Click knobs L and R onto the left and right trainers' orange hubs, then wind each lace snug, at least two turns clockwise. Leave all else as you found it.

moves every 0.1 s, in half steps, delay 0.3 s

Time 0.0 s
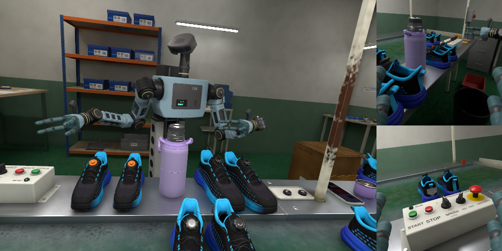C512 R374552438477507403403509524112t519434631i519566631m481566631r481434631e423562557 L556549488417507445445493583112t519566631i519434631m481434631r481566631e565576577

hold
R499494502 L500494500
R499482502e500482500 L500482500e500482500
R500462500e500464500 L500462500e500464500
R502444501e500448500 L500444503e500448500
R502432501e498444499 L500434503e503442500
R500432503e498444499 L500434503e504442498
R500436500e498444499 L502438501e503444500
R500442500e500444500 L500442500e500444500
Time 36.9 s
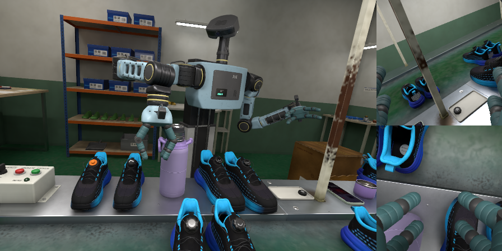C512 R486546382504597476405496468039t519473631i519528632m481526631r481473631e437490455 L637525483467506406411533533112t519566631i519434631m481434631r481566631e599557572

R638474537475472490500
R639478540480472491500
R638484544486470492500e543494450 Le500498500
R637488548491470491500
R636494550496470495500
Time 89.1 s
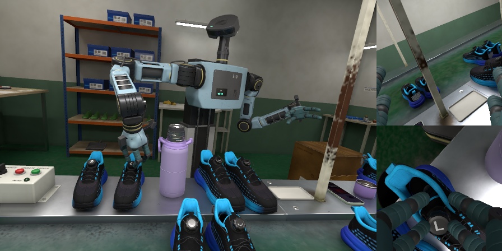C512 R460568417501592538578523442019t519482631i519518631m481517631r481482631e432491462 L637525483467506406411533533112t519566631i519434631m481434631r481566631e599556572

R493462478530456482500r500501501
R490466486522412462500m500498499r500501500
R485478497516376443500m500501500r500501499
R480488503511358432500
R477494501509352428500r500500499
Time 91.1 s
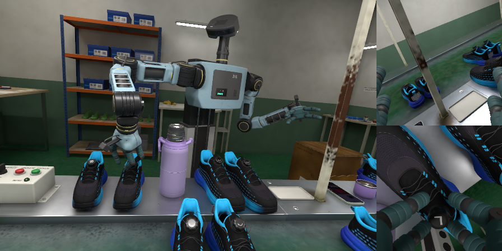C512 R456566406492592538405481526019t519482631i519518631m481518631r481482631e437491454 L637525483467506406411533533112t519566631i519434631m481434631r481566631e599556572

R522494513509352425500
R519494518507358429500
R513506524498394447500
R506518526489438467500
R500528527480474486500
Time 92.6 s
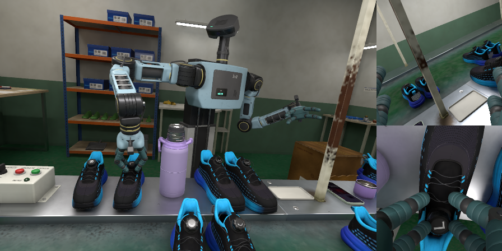C512 R457570409497597525400499493019t519482631i519518631m481519631r481483630e432490462 L637525483467506406411533533112t519566631i519434631m481434631r481566631e599556572

R480500518492660556500e501500498
R485498521494660557500m500497500e501500498
R490498525494660557500m500496499r500500501e502500497
R494498525494660557500e503500500
R500498527494660557500m500495499e502500497
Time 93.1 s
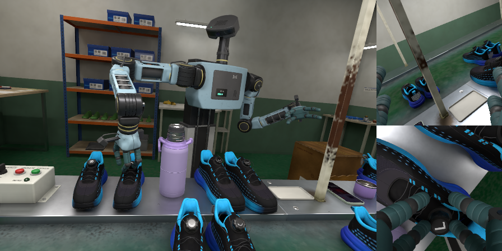C512 R453569412489595529461469587019t519482631i519518631m481520632r481482632e432490462 L637525483467506406411533533112t519566631i519434631m481434631r481566631e599557572

R506498526494660557500e501502498
R510498524495660555500m500494499e501502498
R515500520495658555500e502502497
R518502516495660555500e502502497
R522504511495660555500m500493498r500499500
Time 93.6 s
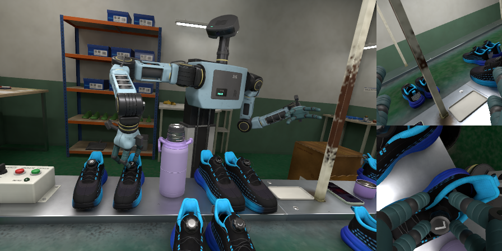C512 R453568416490593536557476578019t519482631i519518631m481519632r481482632e432490463 L637525483467506406411533533112t519566631i519434631m481434631r481566631e599556572

R523504506497652552500r500500499
R517506504498614538500
hold
R502504501500530510500
R499504502m500494499
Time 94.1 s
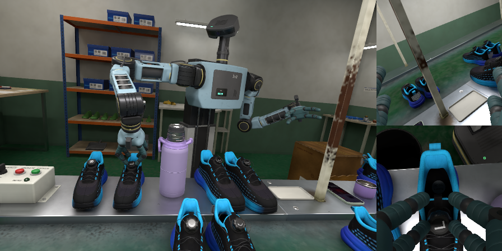C512 R458567418497592539599509487019t519482631i519518631m481518631r481481631e432490462 L638525483467506406411533533112t519566631i519434631m481434631r481566631e599556572

Rm500493499r500502501
hold
R497502500503502502500
R497488493510502503500r500503500
R499472484517494500500
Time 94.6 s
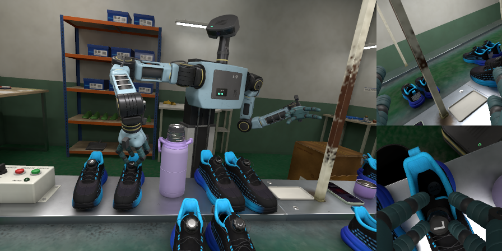C512 R458567418498592539597511479019t519482631i519518631m481518631r481481631e432490462 L638525483467506406411533533112t519566631i519434631m481434631r481566631e599556572

R493468483519454484500
R488472486515410464500m500498499
R481482492511374446500m500501500r500499500
R479492495508356440500m500504501
R479498492508350437500m500504501
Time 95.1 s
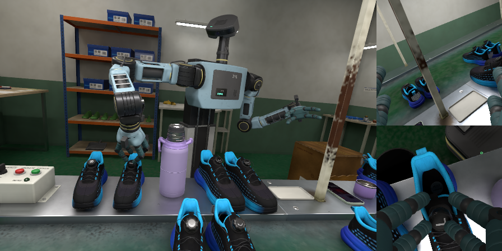C512 R456563415495588547600503506019t519482631i519518631m481513630r481484631e435491458 L637525483467506406411533533112t519566631i519434631m481434631r481566631e599556572

R482502487507348434500m500504501
R487506484507346434500e501504498
R491506481507346434500e500504500
R497508480507346434500e500504500
R501508481507346434500e500502500
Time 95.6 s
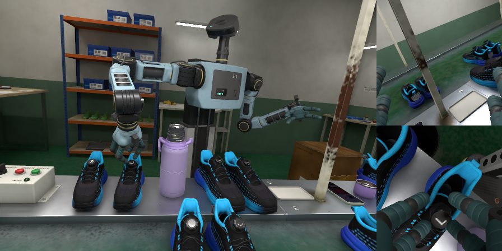C512 R453563413488589544552468579019t519482631i519518631m481517631r481482631e435490457 L637525483467506406411533533112t519566631i519434631m481434631r481566631e599556572

R506508482507346434500e500500500
R512508484507346434500e499500502
R515506486507348434500e498502503 Le500498500
R520504489506348433500
R522502493506348433500
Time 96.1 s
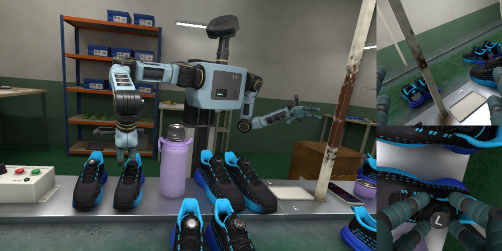C512 R453565408489593535436466569019t519482631i519518631m481518631r481482631e435491457 L637525483467506406411533533112t519566631i519434631m481434631r481566631e599557572

R524500497506346433500
R525498503507346434500
R524496507507346434500
R522496513507348434500
R520496517506356436500
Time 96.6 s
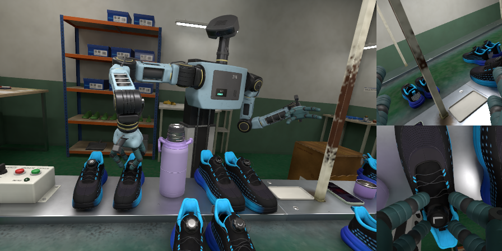C512 R457566407496595532401500486019t519482631i519518631m481518631r481482631e435491458 L637525483467506406411533533112t519566631i519434631m481434631r481566631e599557572

R512506521502392452500
R507518522495436472500e489504519 Le500498500
R501526523489472487500
R500526517487500498500
R494520508488544514500
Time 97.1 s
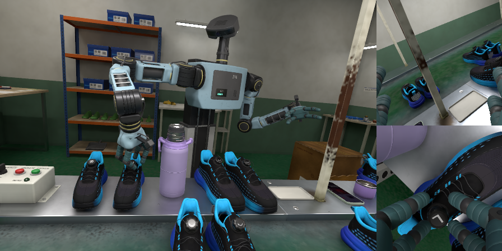C512 R461567410502594534453531417019t519482631i519518631m481518631r481482631e434491458 L637525483467506406411533533112t519566631i519434631m481434631r481566631e599557572

R490512497490592532500
R484510491490628545500
R480510491493648551500
R476508493492654553500e499502502
R475506497492658553500m500499499e499504502 Le500498500
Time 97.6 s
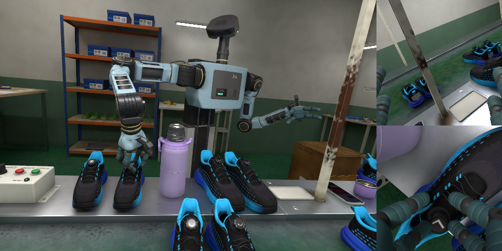C512 R460570410501596527425519437019t519482631i519518631m481518632r481483630e433491462 L637525483467506406411533533112t519566631i519434631m481434631r481566631e599556572

R473504503491658555500
R475502507492658556500r500498501
R476500513492658556500m500498499
R478498517492658556500
R483498520492658556500m500497500r500498502
